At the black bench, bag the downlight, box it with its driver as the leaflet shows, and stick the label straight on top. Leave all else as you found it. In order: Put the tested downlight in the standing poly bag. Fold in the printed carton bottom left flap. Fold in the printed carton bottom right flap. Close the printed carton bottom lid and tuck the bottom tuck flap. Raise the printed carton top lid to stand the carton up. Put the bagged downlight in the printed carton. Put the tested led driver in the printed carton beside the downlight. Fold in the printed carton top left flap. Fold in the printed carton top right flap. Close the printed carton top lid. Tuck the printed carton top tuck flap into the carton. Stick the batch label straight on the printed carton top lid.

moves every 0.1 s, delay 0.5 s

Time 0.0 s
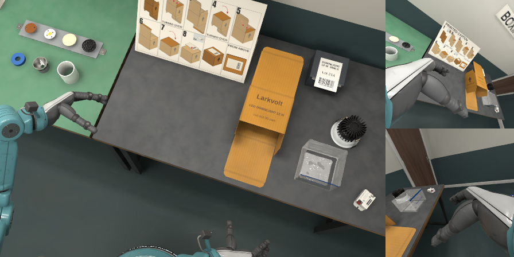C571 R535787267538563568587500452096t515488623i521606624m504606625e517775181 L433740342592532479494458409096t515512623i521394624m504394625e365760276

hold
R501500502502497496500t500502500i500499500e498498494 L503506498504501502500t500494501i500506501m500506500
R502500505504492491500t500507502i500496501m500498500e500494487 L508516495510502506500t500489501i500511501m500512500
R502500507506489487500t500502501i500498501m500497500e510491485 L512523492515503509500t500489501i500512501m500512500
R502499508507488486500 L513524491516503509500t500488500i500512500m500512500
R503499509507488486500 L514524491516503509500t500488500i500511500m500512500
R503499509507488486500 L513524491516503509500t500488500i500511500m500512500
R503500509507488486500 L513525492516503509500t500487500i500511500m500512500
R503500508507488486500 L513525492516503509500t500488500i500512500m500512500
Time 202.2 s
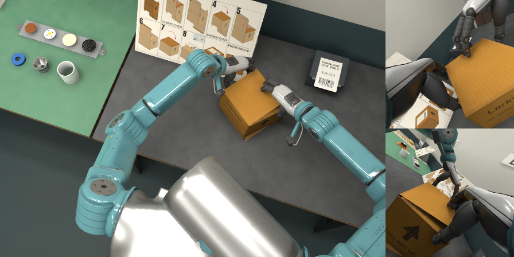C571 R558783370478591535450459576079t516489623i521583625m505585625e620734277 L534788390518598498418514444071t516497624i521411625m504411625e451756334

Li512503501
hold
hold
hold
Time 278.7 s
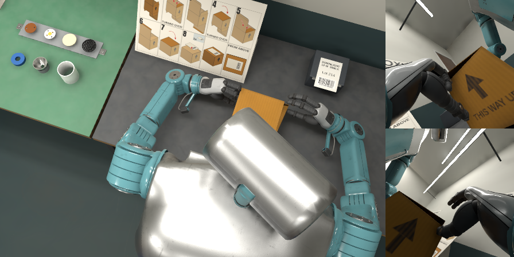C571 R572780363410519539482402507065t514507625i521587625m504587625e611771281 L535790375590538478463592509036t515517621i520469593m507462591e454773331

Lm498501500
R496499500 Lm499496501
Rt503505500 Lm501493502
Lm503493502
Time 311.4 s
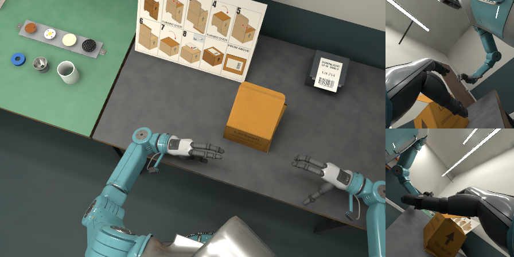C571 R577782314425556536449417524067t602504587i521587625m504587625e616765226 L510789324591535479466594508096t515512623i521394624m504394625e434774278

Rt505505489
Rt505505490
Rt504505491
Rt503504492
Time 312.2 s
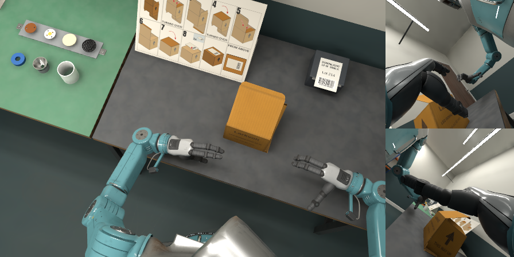C571 R577782314425556536449417524058t617514564i521587625m504587625e616765226 L510789324591535479466594508096t515512623i521394624m504394625e434774278

hold
hold
hold
hold
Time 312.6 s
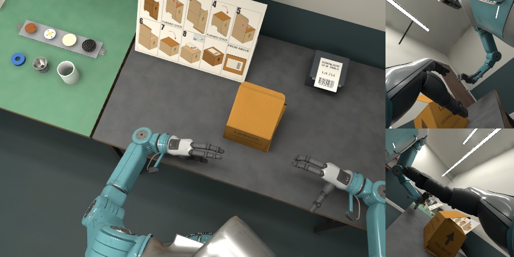C571 R577782314425556536449417524054t619518557i521587625m504587625e616765226 L510789324591535479466594508096t515512623i521394624m504394625e434774278

hold
hold
hold
hold
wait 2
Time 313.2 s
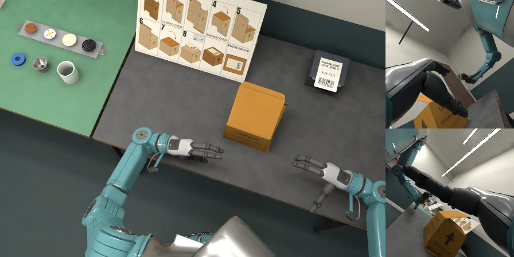C571 R577782314425556536449417524054t619518557i521587625m504587625e616765226 L510789324591535479466594508096t515512623i521394624m504394625e434774278

hold
hold
hold
hold
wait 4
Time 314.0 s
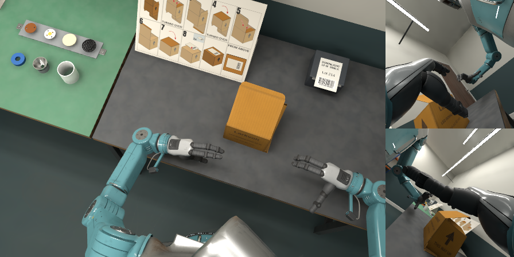C571 R577782314425556536449417524054t619518557i521587625m504587625e616765226 L510789324591535479466594508096t515512623i521394624m504394625e434774278

hold
hold
hold
hold
hold
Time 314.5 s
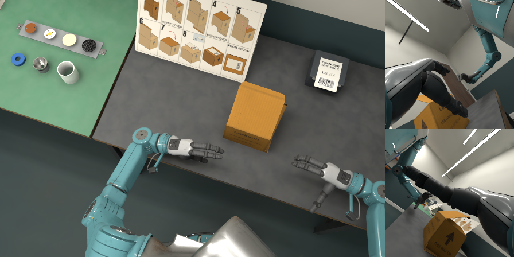C571 R577782314425556536449417524054t619518557i521587625m504587625e616765226 L510789324591535479466594508096t515512623i521394624m504394625e434774278

hold
hold
hold
hold
hold
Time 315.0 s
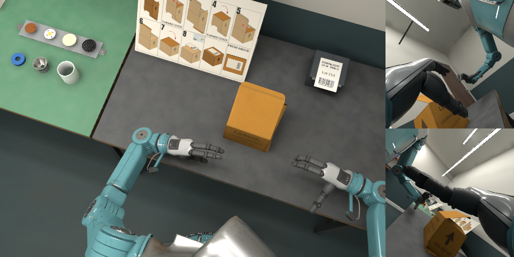C571 R577782314425556536449417524054t619518557i521587625m504587625e616765226 L510789324591535479466594508096t515512623i521394624m504394625e434774278

hold
hold
hold
hold
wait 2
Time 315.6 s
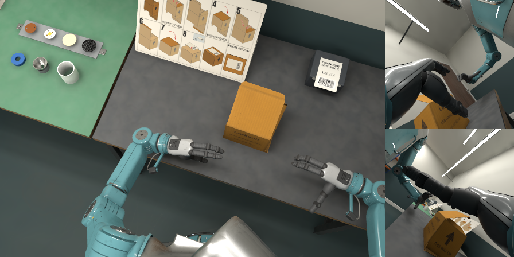C571 R577782314425556536449417524054t619518557i521587625m504587625e616765226 L510789324591535479466594508096t515512623i521394624m504394625e434774278

hold
hold
hold
hold
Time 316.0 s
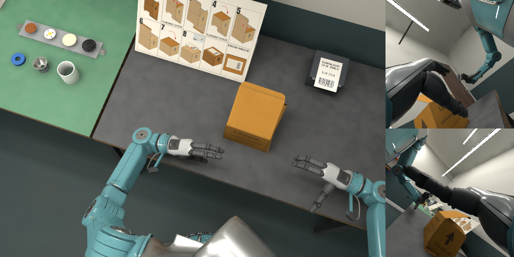C571 R577782314425556536449417524054t619518557i521587625m504587625e616765226 L510789324591535479466594508096t515512623i521394624m504394625e434774278

hold
hold
hold
hold
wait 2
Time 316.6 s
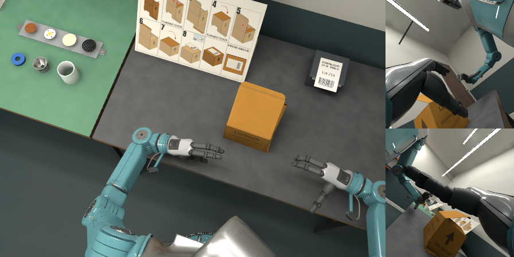C571 R577782314425556536449417524054t619518557i521587625m504587625e616765226 L510789324591535479466594508096t515512623i521394624m504394625e434774278

hold
hold
hold
hold
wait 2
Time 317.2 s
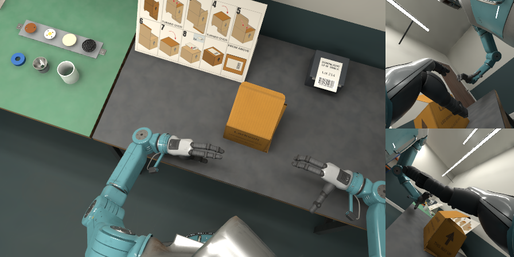C571 R577782314425556536449417524054t619518557i521587625m504587625e616765226 L510789324591535479466594508096t515512623i521394624m504394625e434774278

hold
hold
hold
hold
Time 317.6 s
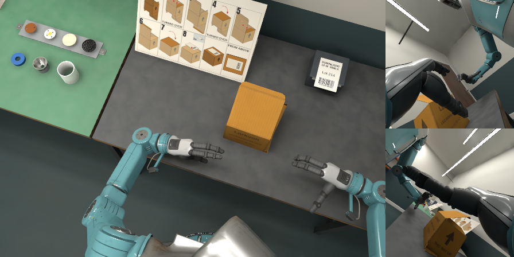C571 R577782314425556536449417524054t619518557i521587625m504587625e616765226 L510789324591535479466594508096t515512623i521394624m504394625e434774278

hold
hold
hold
hold
hold
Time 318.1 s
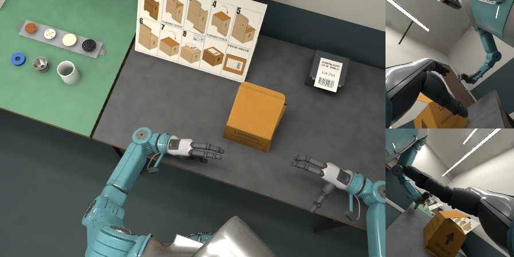C571 R577782314425556536449417524054t619518557i521587625m504587625e616765226 L510789324591535479466594508096t515512623i521394624m504394625e434774278

hold
hold
hold
hold
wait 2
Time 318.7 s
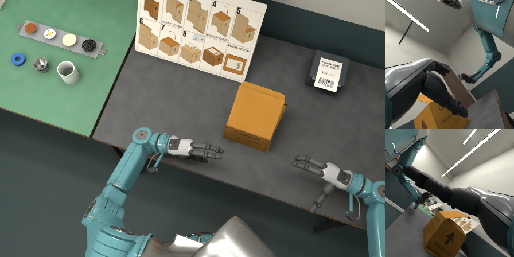C571 R577782314425556536449417524054t619518557i521587625m504587625e616765226 L510789324591535479466594508096t515512623i521394624m504394625e434774278

R499508509497501493500 L508499501498495506500t500491501i500504501m500504500
R499516518493501486500 L515497502496490511500t500486501i500509501m500510500
R499518522492501483500 L518496502496488513500t500484501i500512501m500512500
R499519522492501483500 L518497502496488513500t500487500i500513500m500512500
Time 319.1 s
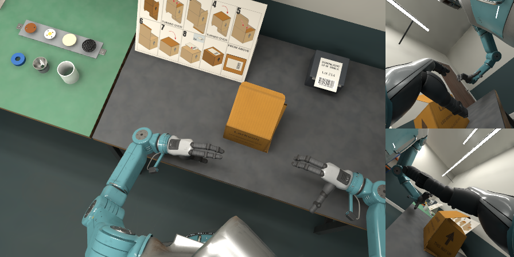C571 R577782314425556536449417524054t619518557i521587625m504587625e616765226 L510789324591535479466594508096t515512623i521394624m504394625e434774278

R498519522492502483500 L518497502496487512500t500487500i500512500m500512500
R498519522491502483500 L518497502496486511500t500486500i500512500m500512500
R497520521492501484500 L519496502497486510500t500485500i500512500m500512500
R496520520493501486500 L520497502499485508500t500487500i500512500m500512500
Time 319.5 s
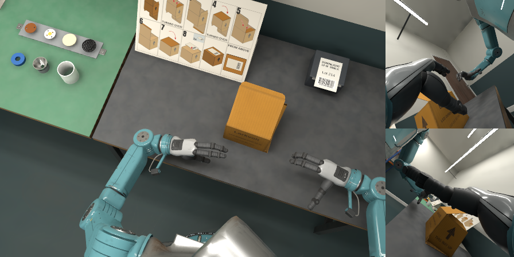C571 R577787319433567532440426530054t619518557i521587625m504587625e618763231 L514789325589544486456590501086t515502624i521401625m504400625e431774274

R494520516495501489500 L520497503501484507500i500512500m500512500e493497498
R491520512497501493500 L519497502502483505500t500499500i500505500m500510500e493496502
R489520507 L518497501503484503500t500499500i500505500m500505500e496497503
R488519505 L517498500503485501500m500500499e505504496
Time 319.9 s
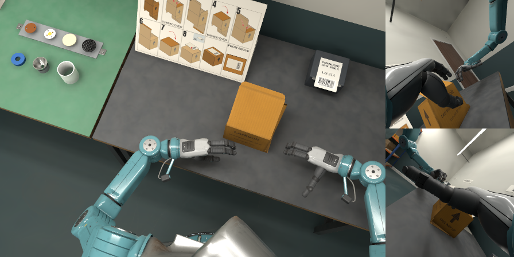C571 R577796328453585524425447539054t619518557i521587625m504587625e617759241 L522788326581558499442581486056t515486624i521416625m504415625e427774270

R491514503500500499500 L517497501505486499500t500492499i500507499m500501500
L519497501506485497500t500500499i500501500
L519498501506485496500t500494499i500504499m500504500
L519500502507485495500t500503500i500498500m500501500
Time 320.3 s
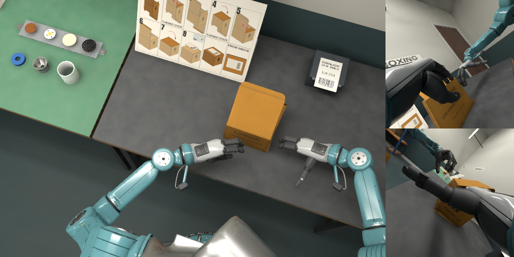C571 R574805334465592518419460543054t619518557i521587625m504587625e613758249 L530788328574565517440575473034t515477624i521428626m504429625e424772270

R500500501 L519500502509486494500t500502501
L520500502510487492500
L518500502509489492500
L515501501507491493500
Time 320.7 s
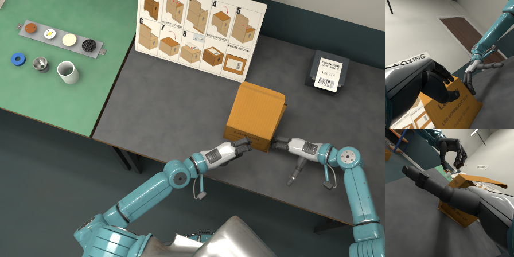C571 R571810335465592518418461543054t619518557i521587625m504587625e611759250 L537786329570562537448579466028t515474624i521432625m504430625e437779259

L511500501506493494500
L508500501505494495500
L505500501503496497500
L503500500
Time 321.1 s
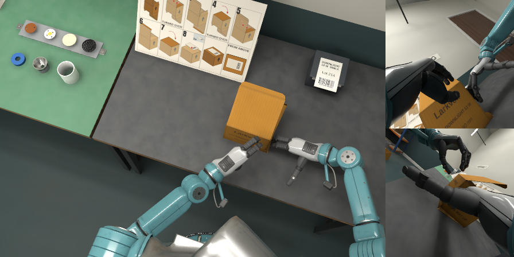C571 R571810335466592518418461543054t619518557i521587625m504587625e610759250 L545786331566549557463587468030t515476624i521431625m504431625e445781257

hold
L501501500500500500500
hold
L500500500
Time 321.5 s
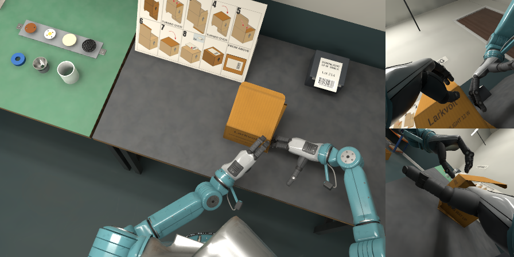C571 R571810335466592518418461543054t619518557i521587625m504587625e610759250 L550785332563538567474592472030t515476624i521431625m504430625e450782259

hold
hold
hold
hold
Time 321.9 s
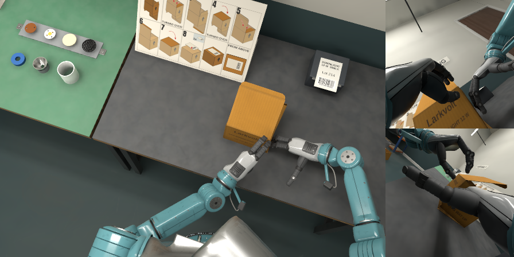C571 R571810335466592518418461543054t619518557i521587625m504587625e610759250 L550785332563537568475593472030t515476624i521431625m504430625e450782259

hold
hold
hold
hold
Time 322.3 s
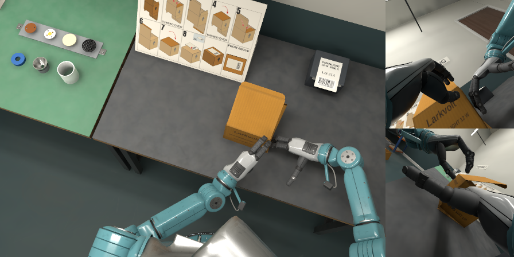C571 R571810335466592518418461543054t619518557i521587625m504587625e610759250 L550785332563538568475593472030t515476624i521431625m504430625e450782259

hold
hold
hold
hold
hold
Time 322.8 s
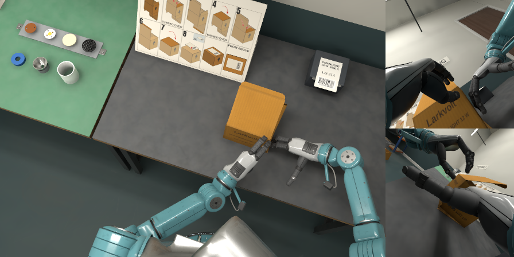C571 R571810335466592518418461543054t619518557i521587625m504587625e610759250 L550785332563538568474593472030t515476624i521431625m504430625e450782259

hold
hold
hold
hold
hold
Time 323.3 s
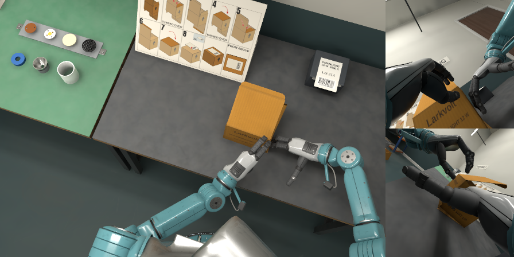C571 R571810335466592518418461543054t619518557i521587625m504587625e610759250 L550785332563538568474593472030t515476624i521431625m504430625e450782259

hold
hold
hold
hold
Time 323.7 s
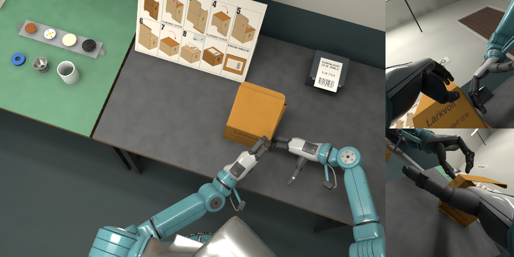C571 R571810335466592518418461543054t619518557i521587625m504587625e610759250 L550785332563538568474593472030t515476624i521431625m504430625e450782259

hold
hold
hold
hold
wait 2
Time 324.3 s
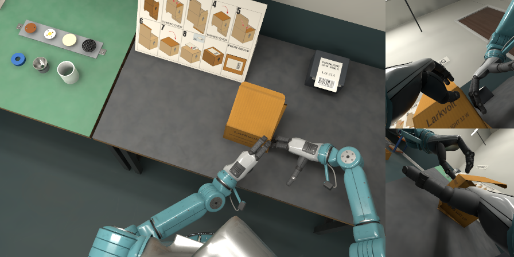C571 R571810335466592518418461543054t619518557i521587625m504587625e610759250 L550785332563538568474593472030t515476624i521431625m504430625e450782259

hold
hold
hold
hold
hold
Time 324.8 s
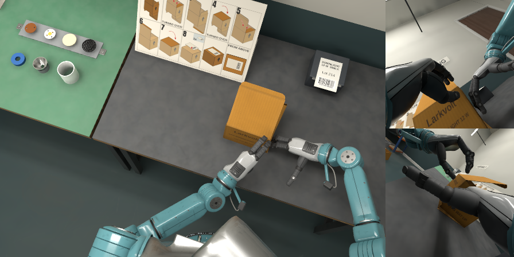C571 R571810335466592518418461543054t619518557i521587625m504587625e610759250 L550785332563538568474593472030t515476624i521431625m504430625e450782259

hold
hold
hold
hold
hold
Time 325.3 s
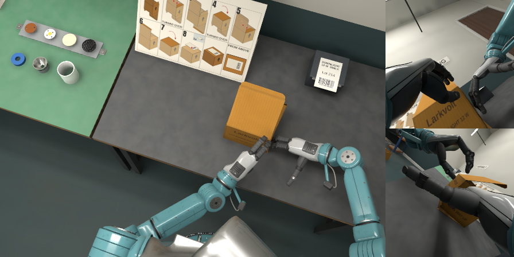C571 R571810335466592518418461543054t619518557i521587625m504587625e610759250 L550785332563538568474593472030t515476624i521431625m504430625e450782259

hold
hold
hold
hold
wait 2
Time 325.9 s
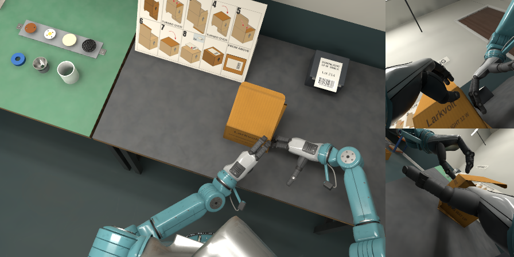C571 R571810335466592518418461543054t619518557i521587625m504587625e610759250 L550785332563538568474593472030t515476624i521431625m504430625e450782259

hold
hold
hold
hold
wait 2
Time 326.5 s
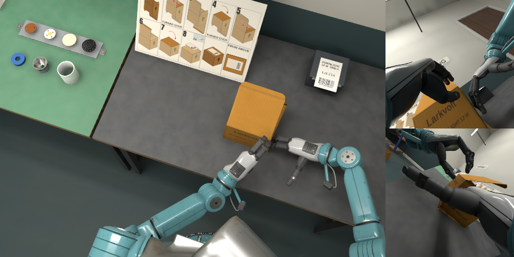C571 R571810335466592518418461543054t619518557i521587625m504587625e610759250 L550785332563538568474593472030t515476624i521431625m504430625e450782259

hold
hold
hold
hold
hold
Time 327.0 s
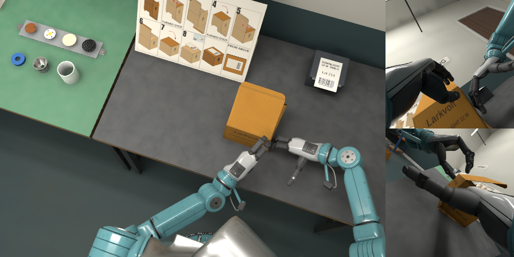C571 R571810335466592518418461543054t619518557i521587625m504587625e610759250 L550785332563538568474593472030t515476624i521431625m504430625e450782259

hold
hold
hold
R498504501 L500500501
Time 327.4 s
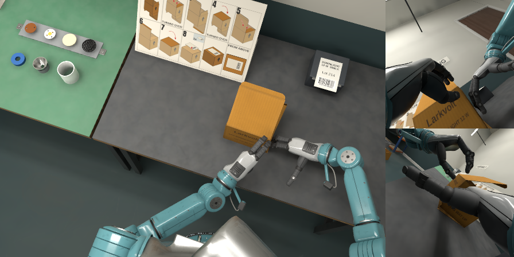C571 R571810335466592518418461543054t619518557i521587625m504587625e610759250 L550785332563538568474593472030t515476624i521431625m504430625e450782259

R496509502 L501500502
R494512502 L501500504
R494512502 L502500505
R496512502 L502500506
R498511501 L502499506
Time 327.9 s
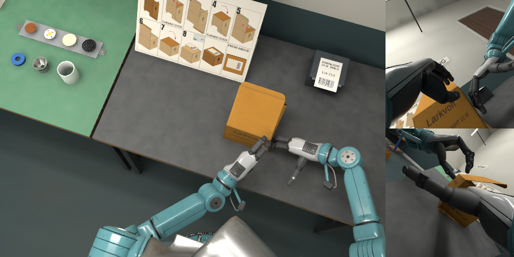C571 R571810335466592518418461543054t619518557i521587625m504587625e610760250 L550785332563538568474593472030t515476624i521431625m504430625e450782259

R499509500 L502499505
R500507500 L502500504
R500505500 L501501504
R500505500 L501500504
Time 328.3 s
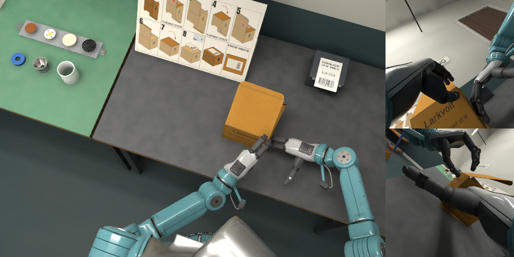C571 R569815336465592518418461543054t619518557i521587625m504587625e606761252 L551785333563538568474593472030t515476624i521431625m504430625e451782261

R500505500 L501500503
R500505500 L501500502
R500506500 L501500502
R500507500m500499501 L501500502
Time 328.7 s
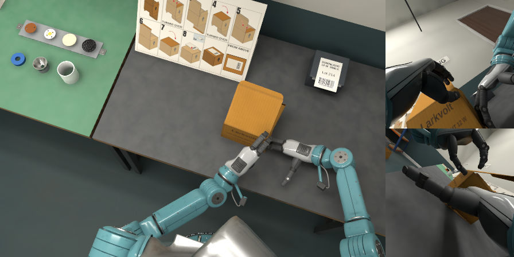C571 R569818336465592518418461543054t619518557i521587625m504587625e605761253 L551785335563538568474593472030t515476624i521431625m504430625e452781262

Ri500498500
Ri500497500m500498501
Ri500496501m500497502 Lt500499500
Ri500496501
